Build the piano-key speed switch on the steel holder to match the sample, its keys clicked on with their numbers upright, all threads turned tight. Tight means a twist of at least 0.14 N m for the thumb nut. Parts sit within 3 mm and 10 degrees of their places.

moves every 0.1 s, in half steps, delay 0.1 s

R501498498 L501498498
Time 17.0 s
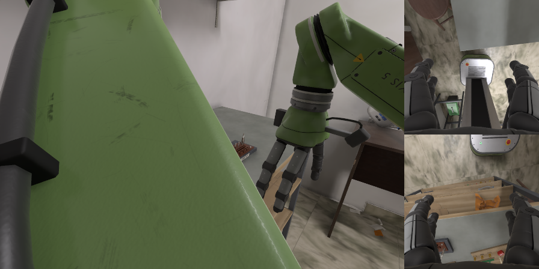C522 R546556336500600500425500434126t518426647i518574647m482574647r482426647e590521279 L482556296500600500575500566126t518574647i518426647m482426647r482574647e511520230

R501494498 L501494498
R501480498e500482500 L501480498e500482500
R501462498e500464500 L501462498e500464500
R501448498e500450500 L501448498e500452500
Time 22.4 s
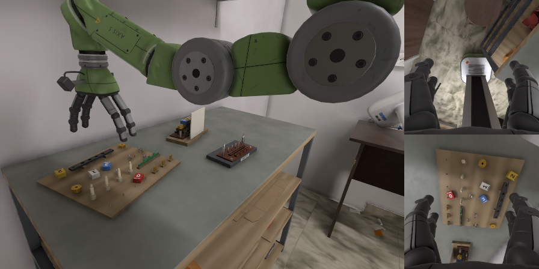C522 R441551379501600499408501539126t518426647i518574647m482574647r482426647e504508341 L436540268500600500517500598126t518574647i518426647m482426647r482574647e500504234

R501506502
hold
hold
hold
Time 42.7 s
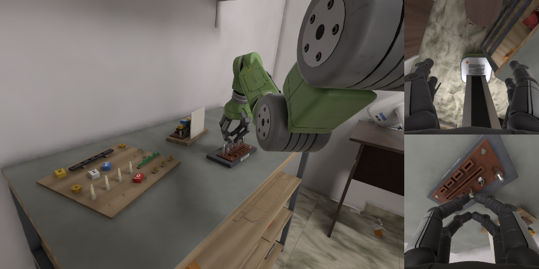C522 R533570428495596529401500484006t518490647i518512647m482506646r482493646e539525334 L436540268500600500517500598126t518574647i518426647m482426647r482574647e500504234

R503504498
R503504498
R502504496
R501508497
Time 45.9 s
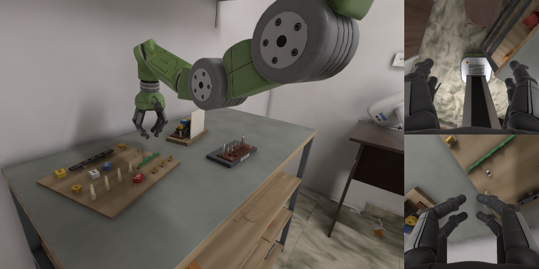C522 R455571424495599509415501447016t518484646i518516647m482516647r482484646e507513359 L436540268500600500517500598126t518574647i518426647m482426647r482574647e500504234

R458538497498494501500
R486524497
hold
hold
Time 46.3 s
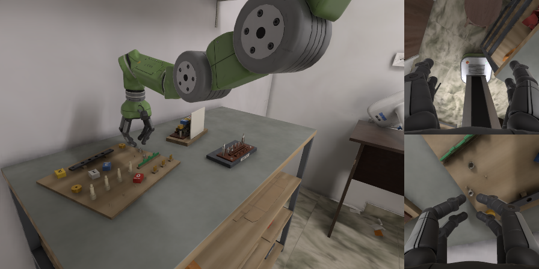C522 R449576424495600508416500445016t518484646i518516647m482516647r482484646e504512361 L436540268500600500517500598126t518574647i518426647m482426647r482574647e501504234

R503498498
R502500499t501499501i500502500m500502500r500498501
R502510499t501499501
R503520501t500499500
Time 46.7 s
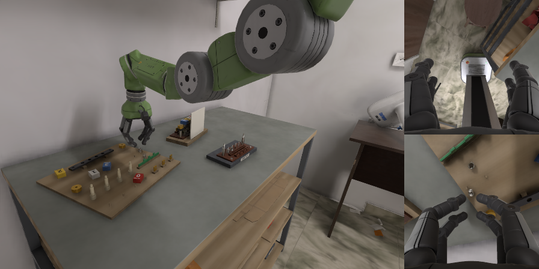C522 R449578424495600508416500445019t519483647i518517647m482517647r482483647e504512361 L436540268500600500517500598126t518574647i518426647m482426647r482574647e500504234

R503522498r500499500
R503518498
R503510498
R502504496
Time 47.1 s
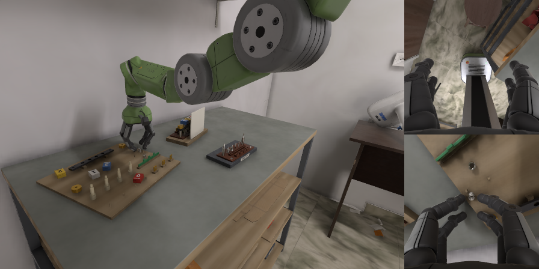C522 R450581424495600508416500445020t518482647i518518647m482518647r482482647e504513361 L436540268500600500517500598126t518574647i518426647m482426647r482574647e501504234

hold
hold
hold
Rt500505500i500494500m500494500r500505500
hold
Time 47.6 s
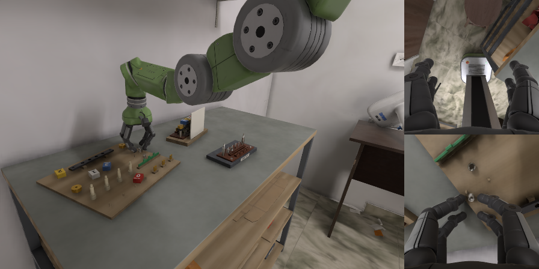C522 R450582424495600508416500445015t518485647i518516647m482516647r482484647e504513361 L436540268500600500517500598126t518574647i518426647m482426647r482574647e500504234

Rt500505500i500494500m500494500r500505500
Rt500505500i500494500m500494500r500506500
Rt500505500i500494500m500494500r500505500
Rt501500500i500499500m500494500r500506500
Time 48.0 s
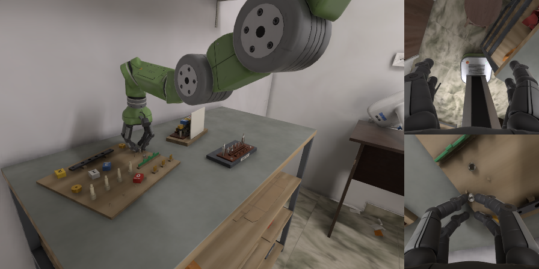C522 R450581424495600508416500445007t518489647i518512648m482509647r482490647e504513361 L436540268500600500517500598126t518574647i518426647m482426647r482574647e500504234

Ri500499499m500494500r500506500
Rt500505498i500493497m500496498r500504498
Rt500508497i500490496m500494496r500506496
Rm500494496
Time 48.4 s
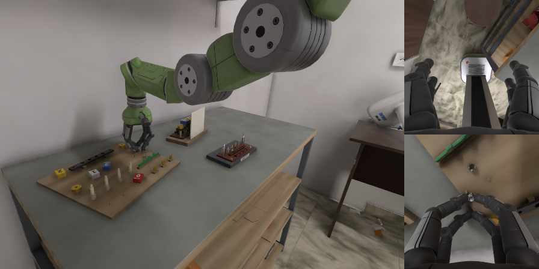C522 R450582424495600508416500445007t519489647i518511647m482506647r482493646e504513361 L436540268500600500517500598126t518574647i518426647m482426647r482574647e500504234

R504486500
R509462499i500490497r500505498
R536446502500502500500
R579444506500506500500
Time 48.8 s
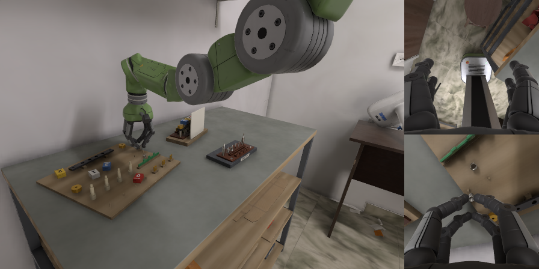C522 R452576425495599508416500446006t519489647i518511648m482506646r482493646e506513360 L436540268500600500517500598126t518574647i518426647m482426647r482574647e501504234

R614454511500508500500
R630466515500510500500
R635478515499510498500
R636486512499512498500
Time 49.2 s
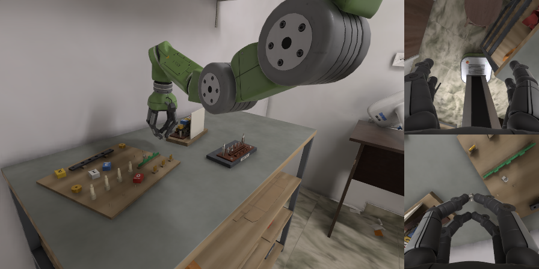C522 R480568428494599509412499452006t519489647i518511648m482506646r482493646e519517356 L436540268500600500517500598126t518574647i518426647m482426647r482574647e500504234

R636490512499512498500
R637492511499512498500
R637496511499510498500
R639500510499510498500
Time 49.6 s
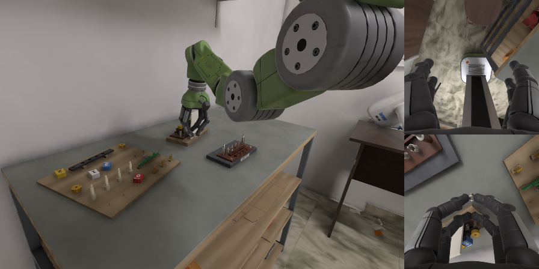C522 R508567431495599509409499459006t519489647i518511648m482506646r482493646e530519352 L436540268500600500517500598126t518574647i518426647m482426647r482574647e500504234

R636504509501512497500
R631508508501512497500
R608514505499508498500
R576516503499506498500i501490496
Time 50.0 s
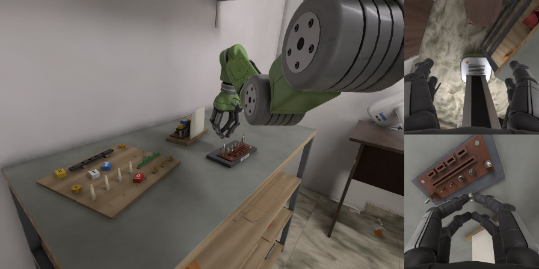C522 R532569432496599509406499465006t519489647i518511648m482506646r482493646e538520350 L436540268500600500517500598126t518574647i518426647m482426647r482574647e500504234

R544514499
R520508498i501490496
Ri501490496
Ri501490496
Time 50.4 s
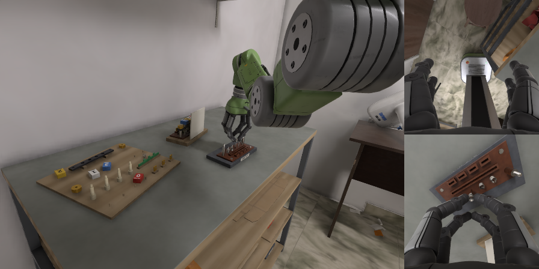C522 R536571432497600509406500466006t519489647i518511648m482506646r482493646e539521350 L436540268500600500517500598126t518574647i518426647m482426647r482574647e500504234

Ri502490496
R502498499t499506498i502490496
R500502500i502490496
R500504500i502490496
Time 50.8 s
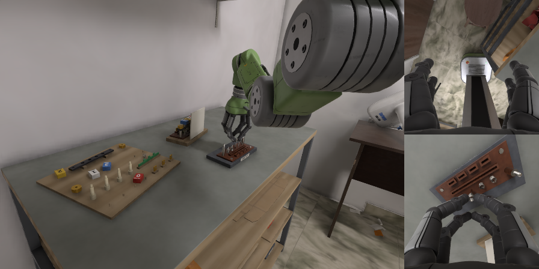C522 R536571432497600509406500466006t518489647i518511648m482506646r482493646e539521350 L436540268500600500517500598126t518574647i518426647m482426647r482574647e500504234

R499506498i502490496
R501506497i502491496
R501508497i502491496
R502508496i502491496
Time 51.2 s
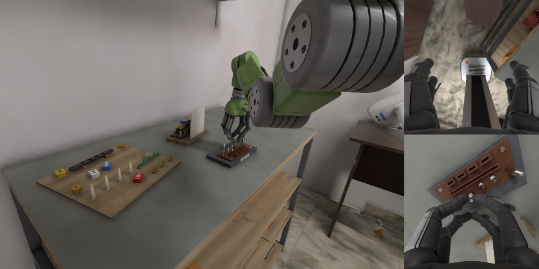C522 R535573433497600509406500466006t518489647i518511647m482506646r482493646e539521351 L436540268500600500517500598126t518574647i518426647m482426647r482574647e500504234

R502506496i502491497
Ri502491497
Ri501491497
Ri501491497
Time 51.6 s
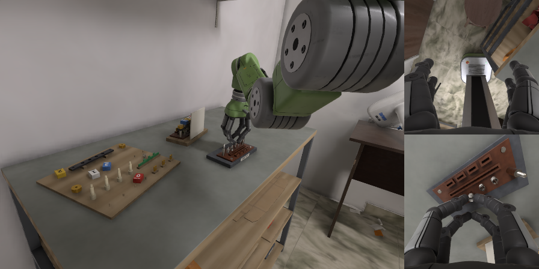C522 R535574433497600509406500466006t518489647i518511647m482506646r482493646e539521350 L436540268500600500517500598126t518574647i518426647m482426647r482574647e500504234

R501502497t500503499i501495498m500497499r500503499
R501512497t500499500i500499500m500499500r500501500
R502514499i500501500m500501500r500499500
Rt500498500i500502500m500502500r500498500
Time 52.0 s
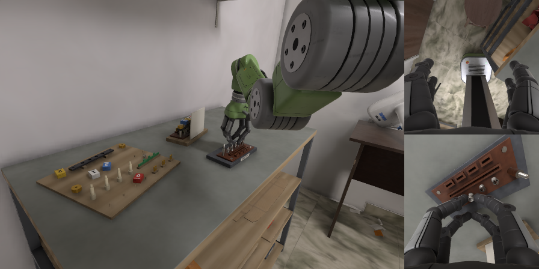C522 R535576432497600509406500466008t518487648i518511648m482506646r482492646e539522350 L436540268500600500517500598126t518574647i518426647m482426647r482574647e500504234

R502500499t500498500i500503500m500503500r500497500
Rt500497500i500503500m500503500r500497500
Rt500497499i500504499m500507500r500494500
Rm500507500
